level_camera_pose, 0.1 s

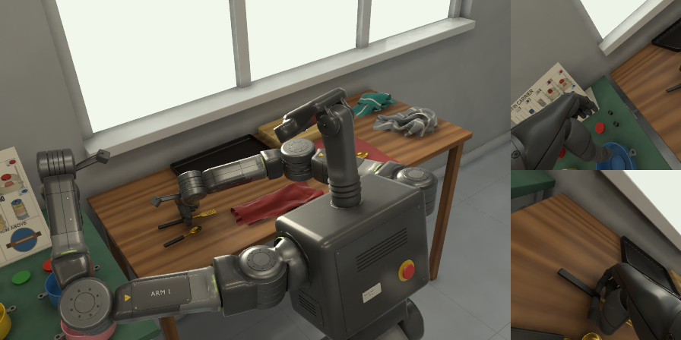R -273 941 1159, 0 100 1, -39 -1 92, 1, tips 18 34 106, 18 57 107, 7 43 64, -9 41 58, -21 41 52. L -493 714 941, 0 100 1, 56 1 -83, 72, tips 15 -3 125, 21 -90 126, 4 -91 125, -13 -91 122, -28 -93 108. Base. Camera 937, -3 55 83, 100 6 0
R432735540500600501461499592001t500500500i500500500m500500500r500500500l500500500 L377679485500600501556501417072t500500500i500500500m500500500r500500500l500500500 B500500500

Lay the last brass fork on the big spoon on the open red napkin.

R432733540500600501461500592000t501506497i501494497m500501499r499501499
